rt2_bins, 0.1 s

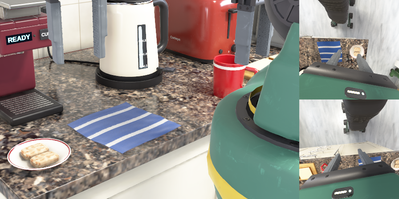R 374 -123 1089, 0 0 -100, -17 98 0, 66. L 491 174 1114, 0 0 -100, 15 99 0, 59. Camera -108 515 1325, 71 -58 -39, -63 -78 2

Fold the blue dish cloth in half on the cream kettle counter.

0 144 135 123 128 128 153 194 136 120 120 128 128 107 199
